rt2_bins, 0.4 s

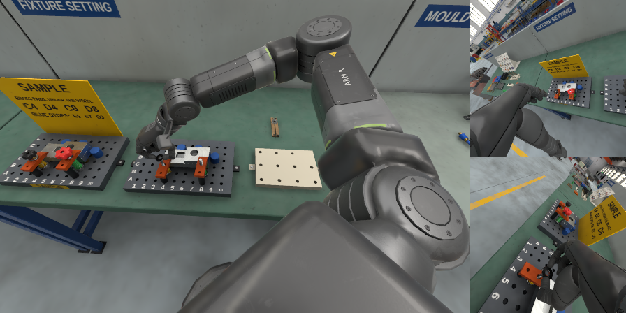R 458 -85 102, -1 -1 -100, 66 76 -1, 11, tips 18 28 107, 17 64 108, 6 45 63, -10 43 56, -22 42 51. L 429 166 429, 0 0 -100, -100 0 0, 96, tips 15 12 123, 21 -106 124, 4 -106 125, -13 -107 122, -28 -104 102. Base. Head -38 51. Camera 58 -46 546, 48 -39 -79, -62 -79 1

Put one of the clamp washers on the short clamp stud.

0 128 128 128 128 128 128 255 128 128 128 128 128 128 128 128 128 128 128 128 128 128 128 128 127 128 128 128 128 0 128 128 128 128 128 128 128 128 128 128 128 128 128 128 128 128 128 128 128 128
